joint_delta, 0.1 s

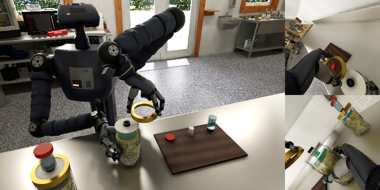R joints 41 -4 -83 101 -37 -58 161, 428 282 89, 26 97 0, 97 -26 0, 96, tips 15 -12 123, 21 106 124, 4 106 125, -12 107 122, -28 103 103. L joints -18 138 31 117 106 -101 134, 410 354 219, 0 1 -100, 2 -100 -1, 89, tips 15 5 124, 24 -99 126, 6 -97 126, -10 -42 56, -22 -42 51. Torso joints 647. Camera 937 420 568, -87 -12 -48, -13 99 -2

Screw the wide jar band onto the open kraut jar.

R500500500499500500500500t500500501i500499500m500500500r500500500l500501499 L444552555469539501545485t501469502i499512502m501515500r500500500l501501501
